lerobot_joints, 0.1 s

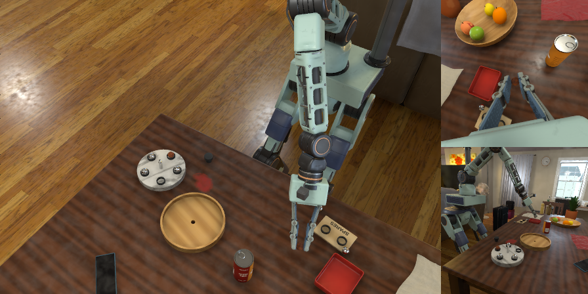R joints 0 46 25 110 45 -13 119, 610 234 113, 53 26 -81, 45 -89 0, 20. Torso joints 334. Camera 1171 373 1147, -52 -38 -76, -58 81 -1
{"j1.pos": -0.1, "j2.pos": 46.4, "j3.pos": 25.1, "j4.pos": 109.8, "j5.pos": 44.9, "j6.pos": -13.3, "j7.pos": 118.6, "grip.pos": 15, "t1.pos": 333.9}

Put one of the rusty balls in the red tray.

{"j1.pos": -8.6, "j2.pos": 47.3, "j3.pos": 21.3, "j4.pos": 105.5, "j5.pos": 49.5, "j6.pos": -10.5, "j7.pos": 115.7, "grip.pos": 11, "t1.pos": 333.9}
